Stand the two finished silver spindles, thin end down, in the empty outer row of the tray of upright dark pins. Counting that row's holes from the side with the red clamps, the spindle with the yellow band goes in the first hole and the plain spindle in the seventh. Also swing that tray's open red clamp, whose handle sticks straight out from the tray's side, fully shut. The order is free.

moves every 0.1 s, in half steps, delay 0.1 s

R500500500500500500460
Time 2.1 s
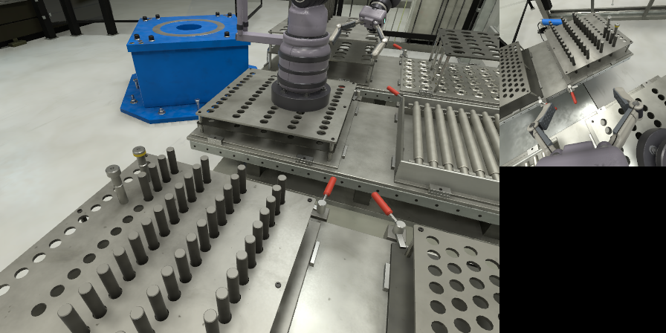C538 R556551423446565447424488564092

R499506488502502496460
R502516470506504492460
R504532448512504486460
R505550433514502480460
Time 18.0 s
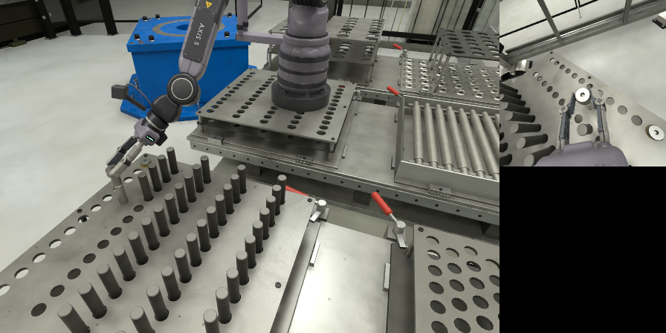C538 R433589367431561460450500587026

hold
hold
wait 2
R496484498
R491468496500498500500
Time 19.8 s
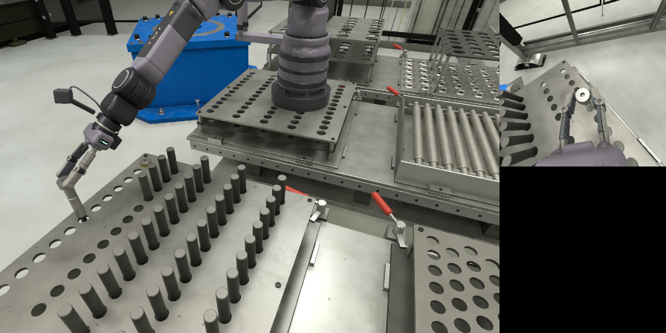C538 R415587355441560446433500574026

hold
hold
hold
R501502498
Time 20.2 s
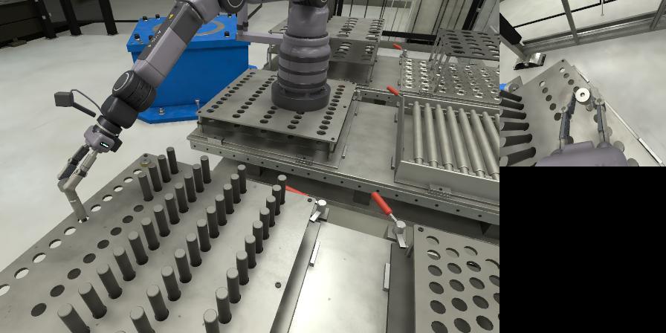C538 R415588355441560446433500574026

R501508498
R503514499
R501520498
R501532498
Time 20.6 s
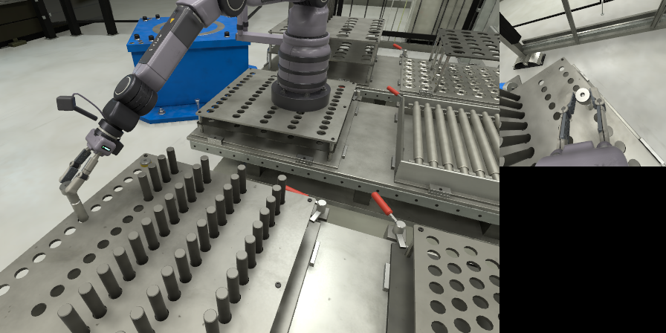C538 R415591355441560446433500574026

R500542500
R500548500
R500550500
R500548500
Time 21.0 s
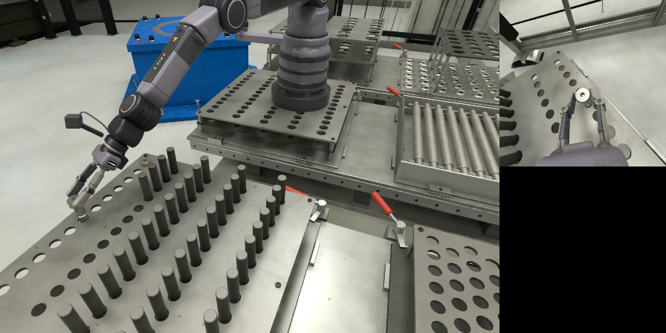C538 R416601355441560446433500574026

R498544499
R498534499
R498524499
R498510499
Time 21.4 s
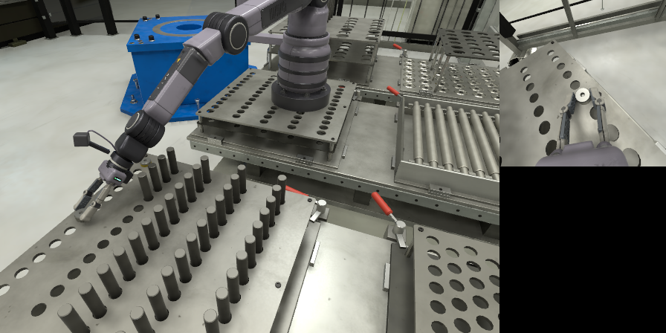C538 R416609355441560446433500574026

R500504500
hold
hold
R502506501500500500522
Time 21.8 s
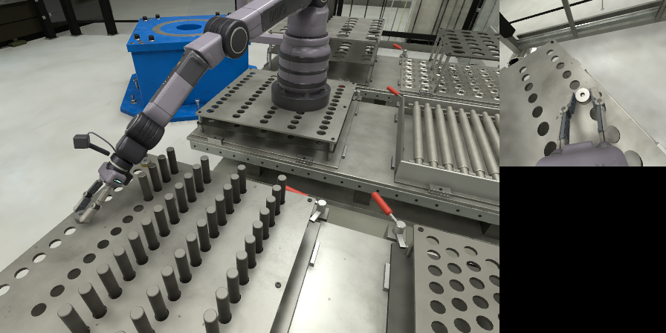C538 R415609355441560446433500574026

hold
R502504501
hold
hold
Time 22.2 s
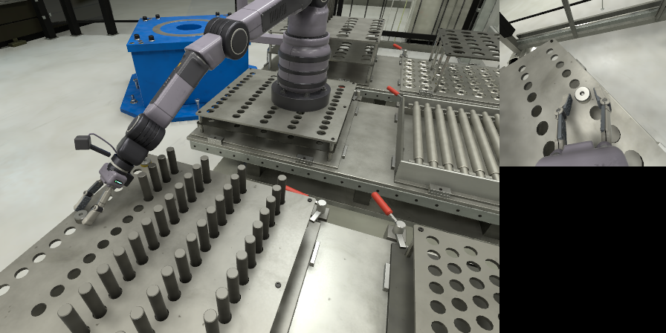C538 R416610355441560446433500574047

hold
R500496500
R500478500
R500454500500500500527
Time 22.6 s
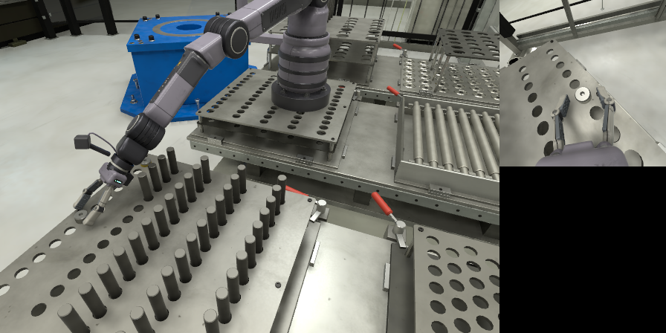C538 R416608355441560446433500574048

R501436503
R503426504
R508420506
R511420510
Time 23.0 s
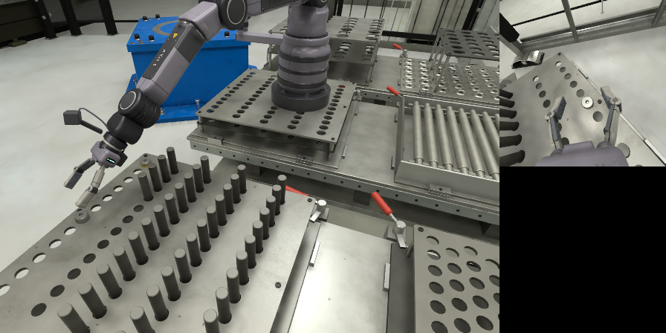C538 R416592355441560446433500574069

R509432509
R507452508
R504474504
hold
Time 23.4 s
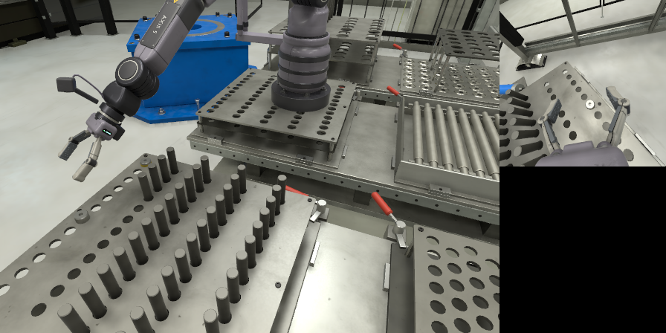C538 R418581357441560446433500574075

hold
R500500500
hold
hold
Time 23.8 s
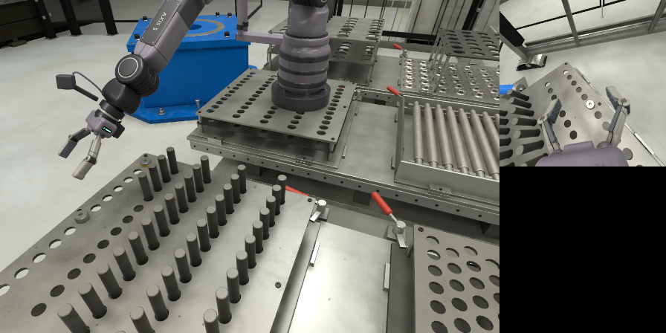C538 R418581357441560446433500574075

hold
hold
hold
hold
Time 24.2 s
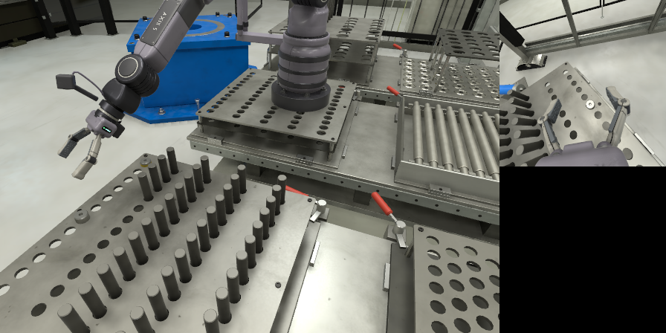C538 R418581357441560446433500574075

done
